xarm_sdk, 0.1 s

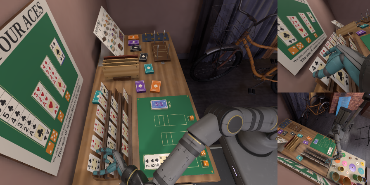R 726 83 966, 98 0 -21, 0 -100 0, 41, tips 13 3 105, 13 76 106, 5 37 62. Base. Camera 560 235 1524, 1 -64 -77, -100 4 -4
arm.set_servo_cartesian([726.2, 82.5, 966.1, 179.5, -78.1, 0.5])
arm.set_gripper_position(428)
arm.move_thumb(12.7, 3.0, 104.9)
arm.move_index(12.8, 75.7, 105.6)
arm.move_middle(5.1, 36.6, 62.3)
base.move(0.0, 0.0, 0.0)

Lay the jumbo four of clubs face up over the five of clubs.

arm.set_servo_cartesian([750.6, 82.0, 958.4, 179.2, -78.1, 0.8])
arm.set_gripper_position(418)
arm.move_thumb(12.1, 3.4, 104.9)
arm.move_index(12.8, 73.7, 105.6)
arm.move_middle(5.2, 36.6, 62.4)
base.move(0.2, 0.2, 0.0)
